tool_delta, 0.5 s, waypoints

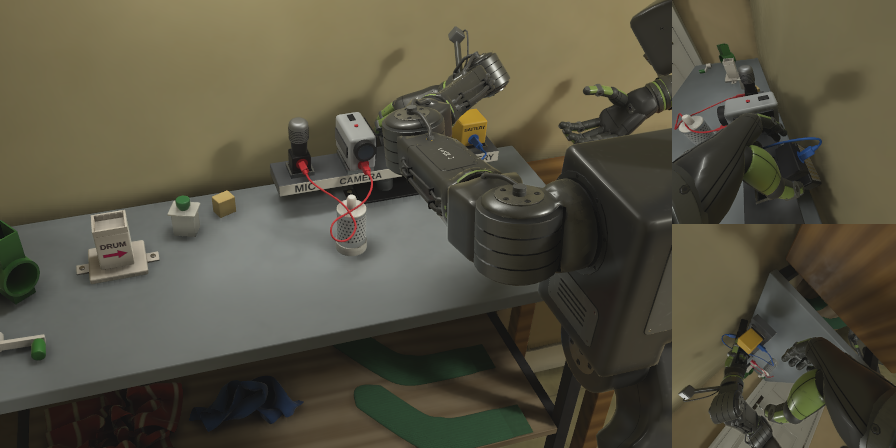R 451 747 1313, -93 -26 -26, -29 95 12, 71, tips 15 4 124, 21 91 126, 4 90 125, -12 91 121, -27 90 109. L 129 807 1362, -16 83 54, 96 0 28, 74, tips 15 -3 125, 23 -92 126, 6 -91 125, -10 -40 66, -21 -39 59. Base. Camera 926, 0 61 79, 100 0 0

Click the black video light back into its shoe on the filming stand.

R499501499500500500499t500500500m500500500r500500500l499502499 L496500521500500500482t500492500i500505500m500506500r501500500l500500499 B500500500
